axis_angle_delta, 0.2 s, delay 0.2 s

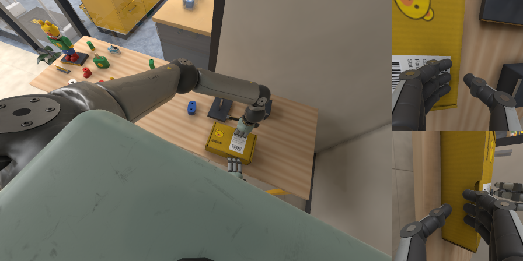R 361 -51 54, 84 33 -44, 41 16 90, 17, tips 0 -18 145, 23 17 147, 0 16 147, -23 16 146. L 536 -20 113, 19 3 -98, 98 11 19, 19, tips 0 19 145, 23 -17 147, 0 -18 147, -23 -18 147. Base. Camera 109 28 849, 37 20 -91, 47 -88 0

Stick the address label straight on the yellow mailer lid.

right position: -0.1 0.0 0.0; rotation: 0.78 -0.43 0.46 0.1; gripper: 1.8; thumb: 0.0 0.0 0.0; index: 0.0 0.0 0.0; middle: 0.0 0.0 0.0; ring: 0.0 0.0 0.0
left position: -1.8 -0.3 -1.6; rotation: -0.30 -0.95 -0.09 0.3; thumb: 0.0 0.1 0.0; index: 0.0 0.0 0.0; middle: 0.0 0.1 0.0; ring: 0.0 0.0 0.0
base: 0.0 0.0 0.0
